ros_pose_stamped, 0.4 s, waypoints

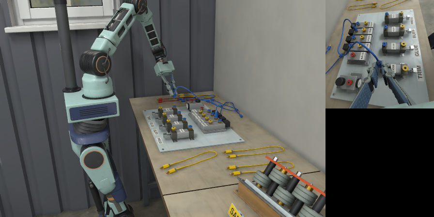R 451 148 987, 9 -62 -78, -99 -17 1, 12. Base. Camera -121 -1340 1454, 31 89 -33, 94 -33 -3
pose: {position: {x: 0.4508, y: 0.1477, z: 0.9866}, orientation: {x: 0.723, y: -0.607, z: 0.248, w: 0.218}}
gripper: {position: 0.0115}
base: {forward: 0.0000, left: 0.0000, turn_left: 0.000}

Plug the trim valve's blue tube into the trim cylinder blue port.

pose: {position: {x: 0.4461, y: 0.1417, z: 0.9682}, orientation: {x: 0.682, y: -0.600, z: 0.307, w: 0.283}}
gripper: {position: 0.0000}
